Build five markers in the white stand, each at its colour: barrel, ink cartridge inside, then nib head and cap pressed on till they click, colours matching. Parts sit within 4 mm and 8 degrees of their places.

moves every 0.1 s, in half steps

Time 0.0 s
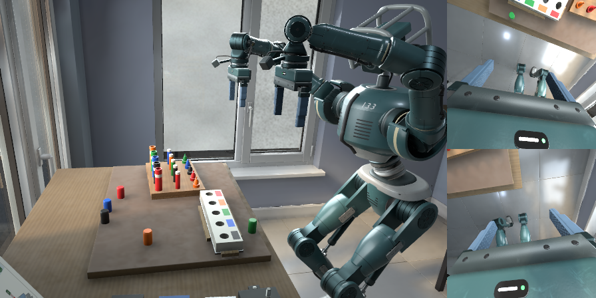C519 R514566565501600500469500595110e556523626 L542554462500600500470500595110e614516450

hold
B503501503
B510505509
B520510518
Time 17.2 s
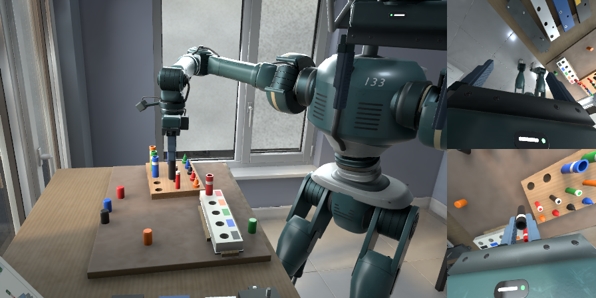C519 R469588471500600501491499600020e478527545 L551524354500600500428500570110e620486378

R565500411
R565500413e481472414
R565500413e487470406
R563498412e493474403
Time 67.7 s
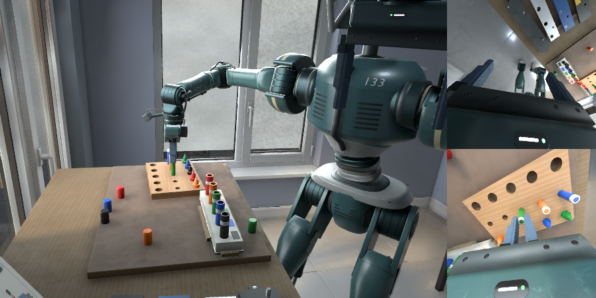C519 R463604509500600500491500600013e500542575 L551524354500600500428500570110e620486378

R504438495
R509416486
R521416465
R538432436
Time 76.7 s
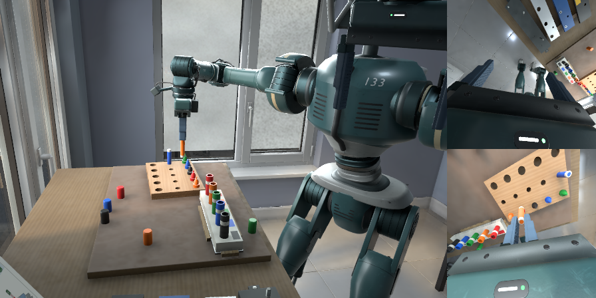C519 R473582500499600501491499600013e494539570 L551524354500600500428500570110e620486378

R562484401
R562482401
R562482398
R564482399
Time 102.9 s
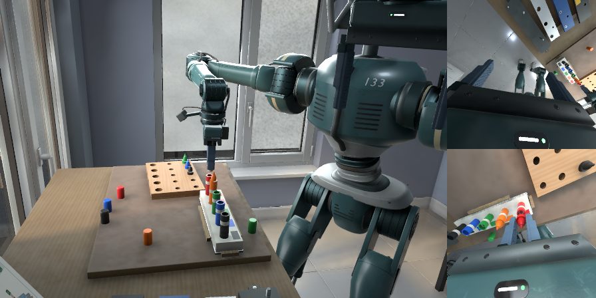C519 R495593474500600500491500600019e478532547 L551524354500600500428500570110e620486378

hold
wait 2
R498510499
R497520500
R499526502
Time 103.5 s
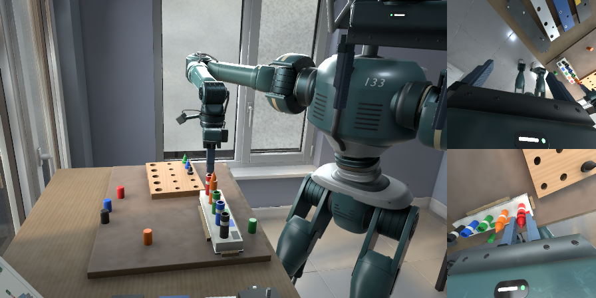C519 R494596474500600500491500600019e478533547 L551524354500600500428500570110e620486378

R500524500
R500526500
R500534500
R500540503
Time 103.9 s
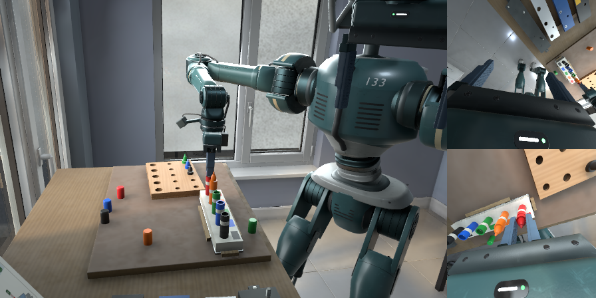C519 R494599473499600499491501600019e478533546 L552523354500600500428500570110e620486378

R499544504
hold
R500534503
R500516503
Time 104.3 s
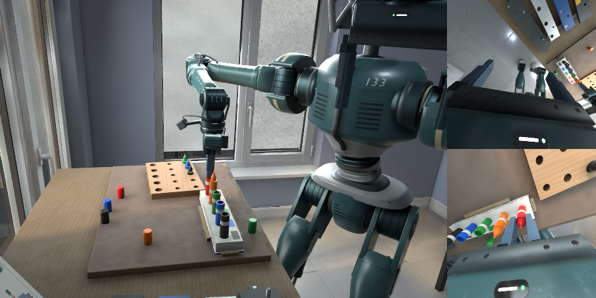C519 R494599473499600500491500600019e478534546 L552524354500600500428500570110e620486378

R500500503
R500498503
hold
R502498501
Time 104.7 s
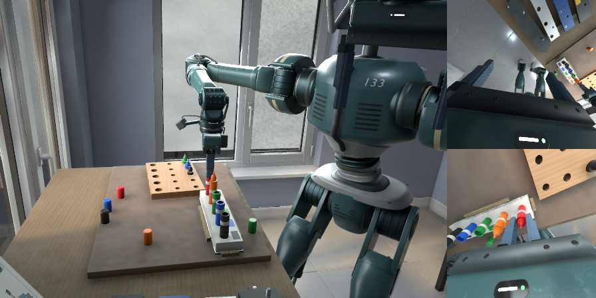C519 R494599474500600500491500600019e478534546 L551523354500600500428500570110e620487378

hold
R502498501500500500516
hold
hold
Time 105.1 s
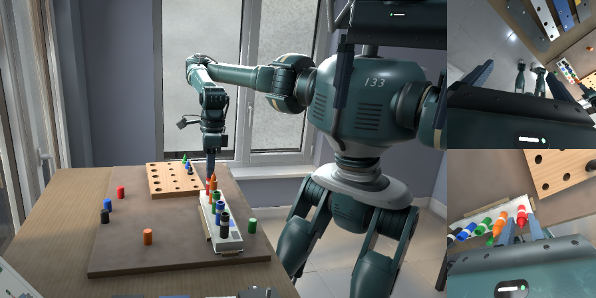C519 R494599474500600500491500600033e478534547 L551523354500600500428500570110e620486378

hold
R498498499
R498478499
R497454503
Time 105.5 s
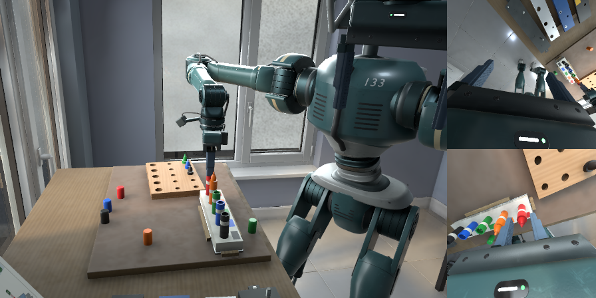C519 R494596474500600500491500600035e478533547 L551523354500600500428500570110e620486378

R494434516
R486430535
R473460563
R461500587
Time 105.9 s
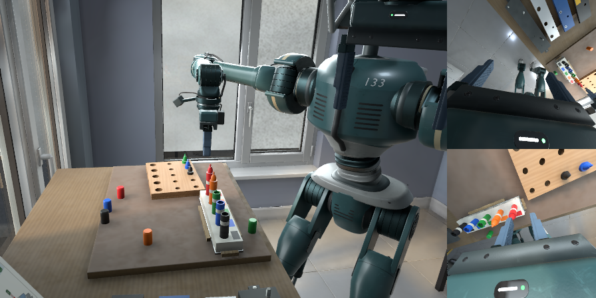C519 R490585483500600499491501600035e483533556 L551524354500600500428500570110e620486378

R457532597
R459548596
R460556592503500500500e574532570
R460558589e570530556
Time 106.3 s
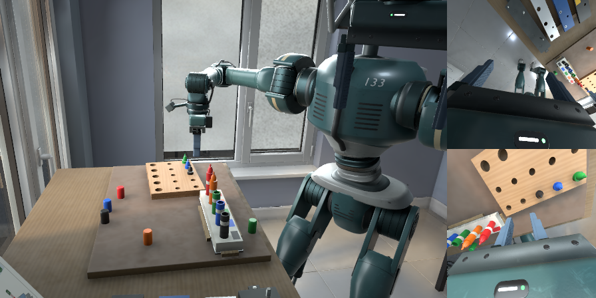C519 R481595503501600500491501600035e499541574 L551523354500600500428500570110e620486378

R467554577502500501500
R475550560
R485542537
R491534516
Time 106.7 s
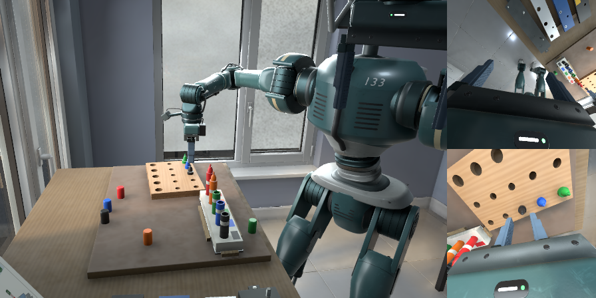C519 R477605513500600500491500600035e509544581 L551524354500600500428500570110e620486378

R496522505
R499514502
hold
hold
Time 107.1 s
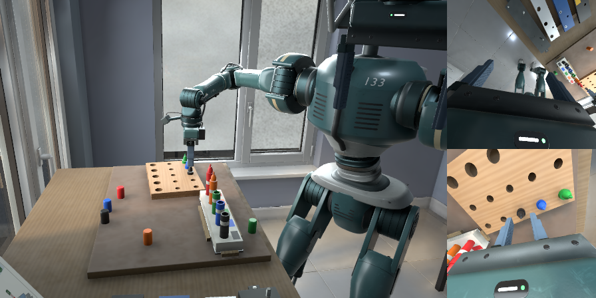C519 R476607514500600500491500600035e509543581 L551524354500600500428500570110e620486378

hold
R501514498
R501530498
R502538501
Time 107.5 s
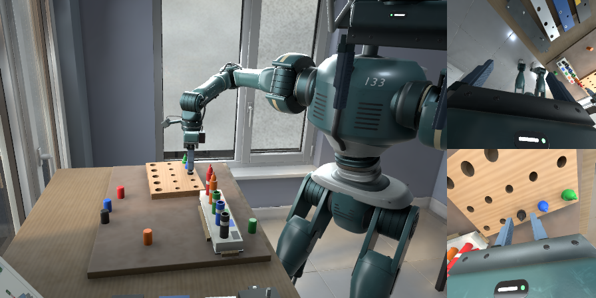C519 R477611514500600500491500600035e508543581 L551524354500600500428500570110e620486378

R500536500
R500526500e495504496
R500516500
R500508500
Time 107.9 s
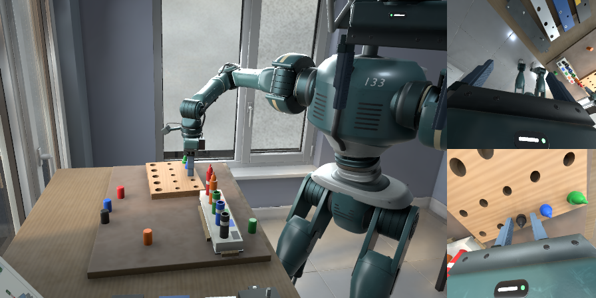C519 R477616514500600500491500600035e507543580 L551524354500600500428500570110e620486378

hold
hold
hold
R500500500500500500478
hold
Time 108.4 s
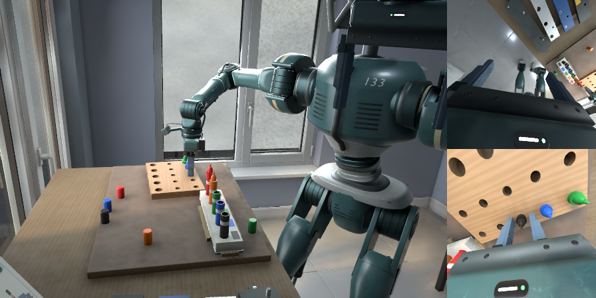C519 R477617513500600500491500600027e507543580 L551524354500600500428500570110e620486378

hold
hold
hold
hold
R500488500500500500493
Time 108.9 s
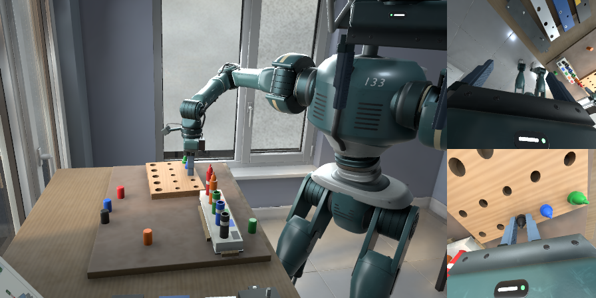C519 R477616514500600500491500600019e507543580 L551524354500600500428500570110e620486378

R501468498
R502444491
R505422481
R511414465
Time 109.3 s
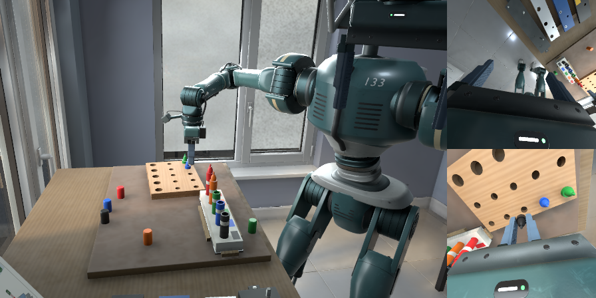C519 R477603511500600500491500600019e507543580 L551524354500600500428500570110e620486378

R517414446
R522424430
R527438415
R529454407
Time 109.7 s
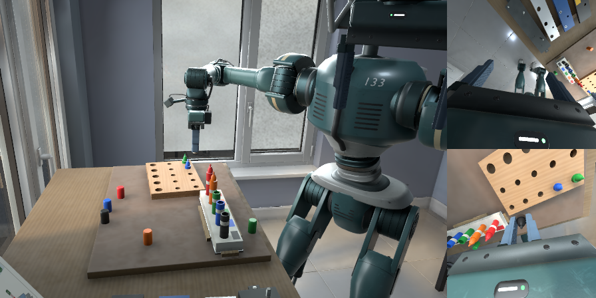C519 R482589496500600501491499600019e496540572 L551524354500600500428500570110e620486378

R531468401
R532480396e431458405
R533488395
R532492396497500500500
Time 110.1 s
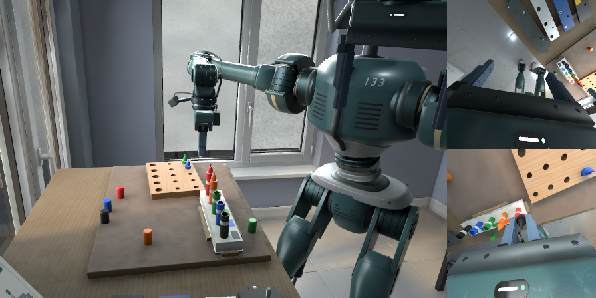C519 R489584475500600501491499600019e481531552 L551524354500600500428500570110e620486378

R533500395
R532502394
R533502395
R533502395e487478382
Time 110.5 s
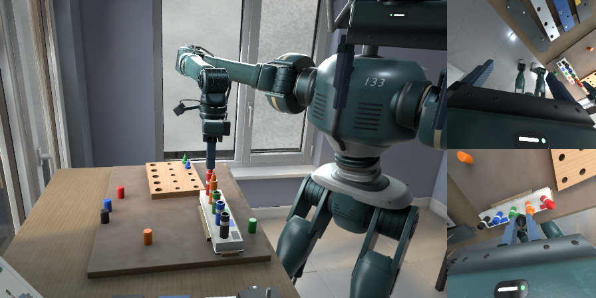C519 R496585453500600501491499600019e473526527 L551524354500600500428500570110e620486378

R533502395e497480382
R532502396e503488390
R534506398e511496394
R530512405e516500404
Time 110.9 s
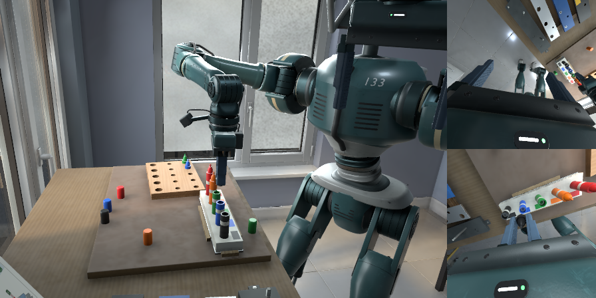C519 R503586431500600501491499600019e474523503 L551524354500600500428500570110e620486378

R524522421
R517528446
R508532475
R502526491
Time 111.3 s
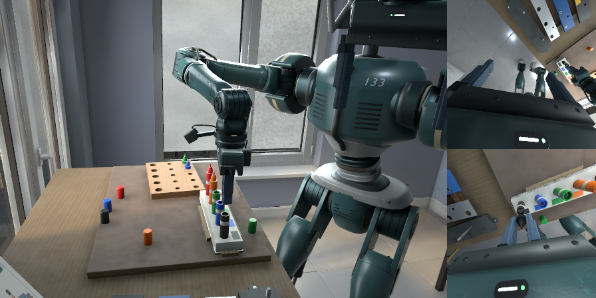C519 R506592422500600500491500600019e477525490 L551524354500600500428500570110e620486378

R498518499
hold
R499502502
hold
hold
R500500500
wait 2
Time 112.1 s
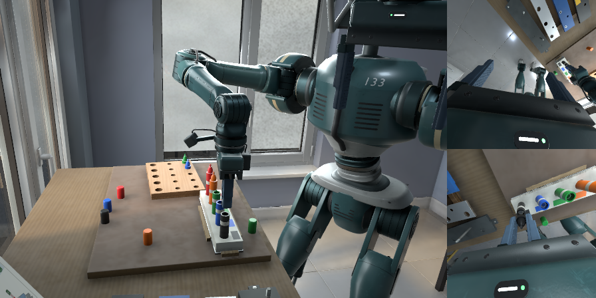C519 R506593422500600500491500600019e476526490 L551524354500600500428500570110e620486378

R498514499
R498526499
R498528499
R501524498
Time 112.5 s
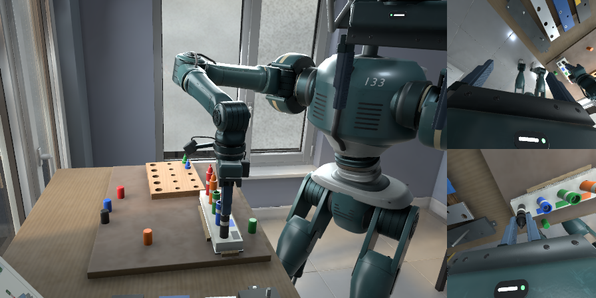C519 R505598421500600500491500600019e476528489 L551524354500600500428500570110e620486378

R500526500
R499534502
R499540502
R500544503
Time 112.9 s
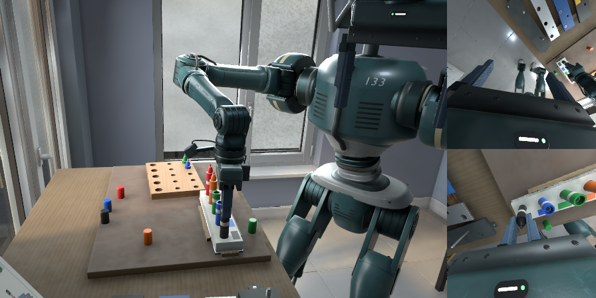C519 R506599421499600499491501600019e476530489 L551523355500600500428500570110e620486378

R500540503
R499536504
R499520504
R499506504
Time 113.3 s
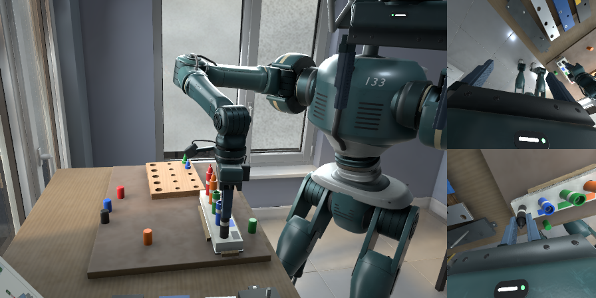C519 R506599421499600499491501600019e476530489 L551524354500600500428500570110e620486378

R500502503
hold
hold
hold
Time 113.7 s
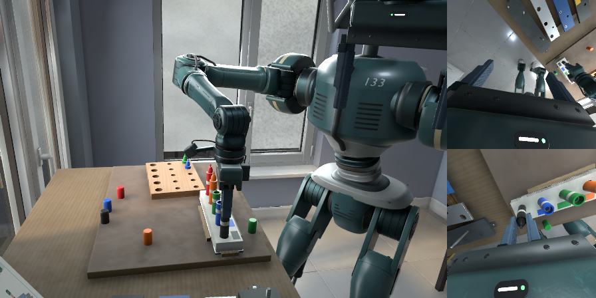C519 R506599421500600499491501600019e476530489 L551523354500600500428500570110e620486378

R499502502501500498516
hold
hold
hold
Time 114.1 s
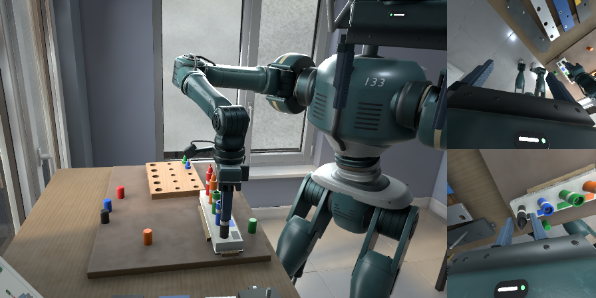C519 R505599421500600500491500600035e476530489 L551523354500600500428500570110e620486378

R501496498
R500478500
R499456504
R496432515e499462520
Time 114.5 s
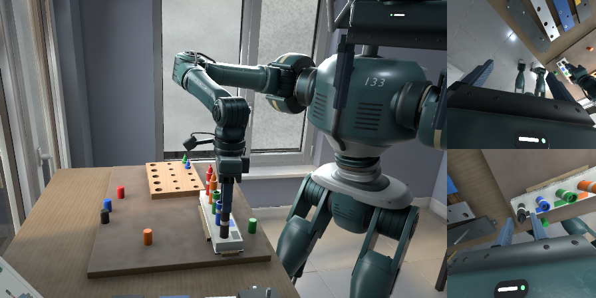C519 R505593422500600500491500600035e476528490 L551524354500600500428500570110e620486378

R491418529e497454534
R483420551
R478434573
R471458591
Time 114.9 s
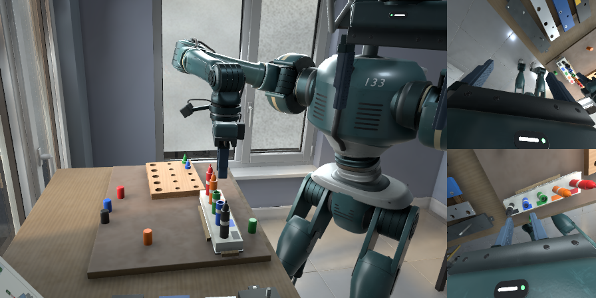C519 R502578434500600499491501600035e474520501 L551524354500600500428500570110e620486378

R469480599
R468502604
R467514605
R467524605
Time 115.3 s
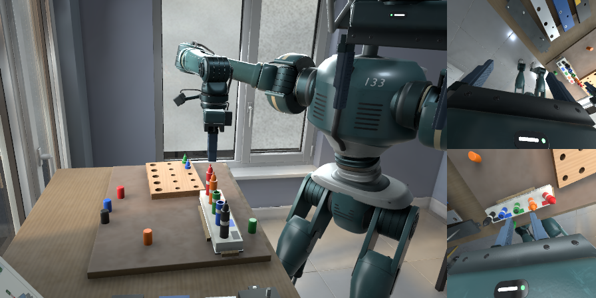C519 R495578455500600499491501600035e473523525 L551524354500600500428500570110e620486378

R468530604e521530612
R468534601e531528609
R469534599502500501500
R469534599
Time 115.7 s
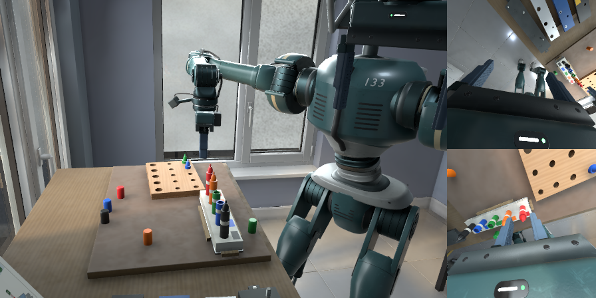C519 R488585476500600499491501600035e479530549 L551524354500600500428500570110e620487378

R469534602
R468534601
R468534601
R469534602
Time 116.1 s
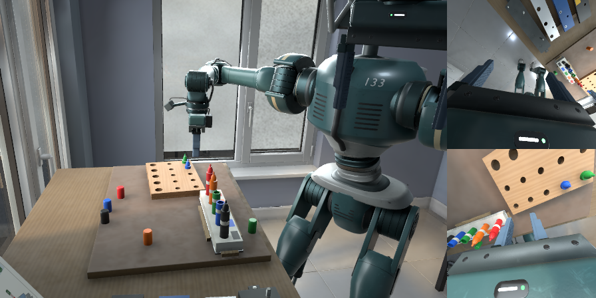C519 R482592497500600499491501600035e494539569 L551524354500600500428500570110e620487378

R469534602
R469534602e583530557
R469534599503500500500
R473536585
